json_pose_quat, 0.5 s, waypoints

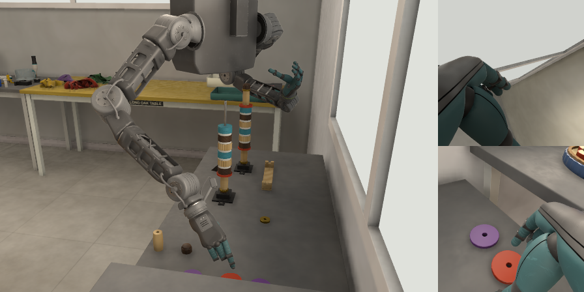R 484 -420 68, 16 36 -92, 92 -39 0, 46, tips 15 5 124, 15 89 125, 6 44 74, -10 40 66. L 204 150 492, -18 -76 63, -96 -2 -29, 96, tips 15 12 123, 21 -106 124, 4 -106 125, -13 -107 122. Base. Camera 1085 -1022 695, -68 65 -34, 69 73 1
{"right": {"position": [0.484, -0.420, 0.068], "rotation": [0.110, -0.818, -0.540, -0.167], "gripper": 0.046, "thumb": [0.015, 0.005, 0.124], "index": [0.015, 0.089, 0.125], "middle": [0.006, 0.044, 0.074], "ring": [-0.010, 0.040, 0.066]}, "left": {"position": [0.204, 0.150, 0.492], "rotation": [0.587, 0.197, -0.383, 0.685], "gripper": 0.096, "thumb": [0.015, 0.012, 0.123], "index": [0.021, -0.106, 0.124], "middle": [0.004, -0.106, 0.125], "ring": [-0.013, -0.107, 0.122]}, "base": [0.000, 0.000, 0.000]}

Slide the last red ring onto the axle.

{"right": {"position": [0.497, -0.459, 0.044], "rotation": [0.096, -0.854, -0.483, -0.169], "ring": [-0.010, 0.040, 0.067]}, "left": {"position": [0.205, 0.151, 0.492]}}
